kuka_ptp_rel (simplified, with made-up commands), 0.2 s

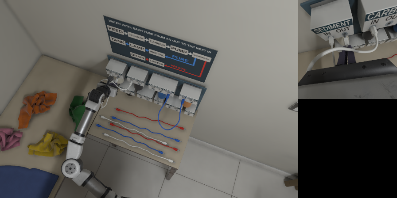R joints -72 103 79 79 80 57 -2, 888 277 268, 71 -10 -69, -14 -99 0, 5. Torso joints 545. Base. Camera 302 -85 1535, 39 10 -91, 24 -97 -1

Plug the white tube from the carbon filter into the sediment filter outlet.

PTP_REL {A1 1.75, A2 -0.01, A3 0.34, A4 -2.10, A5 0.06, A6 0.08, A7 0.51}
GRIP(0.0)
